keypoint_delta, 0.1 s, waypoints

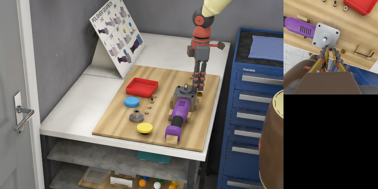R 238 847 1653, 0 100 0, -15 0 99, 14. Base. Camera 943, 1 48 88, 100 -2 0

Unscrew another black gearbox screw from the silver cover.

R500500494476500505524500495 B500500500
